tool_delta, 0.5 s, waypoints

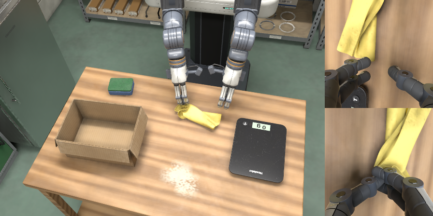R -2 964 724, 10 91 -41, -12 -40 -91, 0, tips 0 0 144, 12 -2 146, -12 1 145. L 142 939 695, -20 94 -28, 23 32 92, 25, tips 0 22 145, 12 -20 147, -12 -20 147. Camera 991, -7 81 58, 100 9 0

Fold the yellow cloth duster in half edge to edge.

R500500500t500510495i500492496m500493497 L513457507475507526503t500502501i500498500m500498500
